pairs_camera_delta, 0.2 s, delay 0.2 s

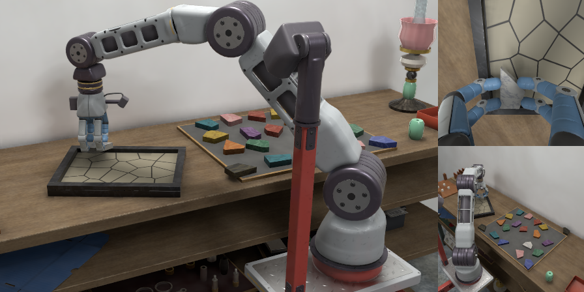R -312 5 1489, 0 93 37, 3 37 -93, 23, tips 18 -21 130, 18 17 131, -18 23 130, -18 -24 130. Camera 620, 1 -93 -38

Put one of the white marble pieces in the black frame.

position x=-17 y=+3 z=-3 rotation rx=+0.0 ry=-2.8 rz=-1.0 grip=-15 thumb thumb_x=+0 thumb_y=+8 thumb_z=-4 index index_x=+0 index_y=-15 index_z=-8 middle middle_x=+0 middle_y=-14 middle_z=-6 ring ring_x=+0 ring_y=+14 ring_z=-6
